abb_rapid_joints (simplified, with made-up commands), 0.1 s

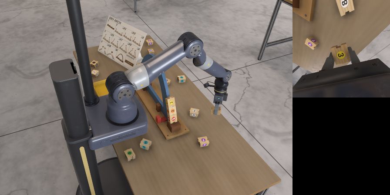R joints -1 73 57 -14 59 51, 613 -42 105, -13 -21 -97, 66 72 -24, 43. Torso joints 588. Base. Camera -186 -877 1170, 29 68 -67, 92 -39 1
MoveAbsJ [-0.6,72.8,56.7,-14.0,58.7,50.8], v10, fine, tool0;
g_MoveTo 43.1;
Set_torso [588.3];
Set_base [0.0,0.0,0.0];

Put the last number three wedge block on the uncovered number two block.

MoveAbsJ [-0.6,72.7,56.9,-14.0,58.5,50.9], v150, fine, tool0;
g_MoveTo 33.5;
Set_base [-7.3,23.5,0.0];
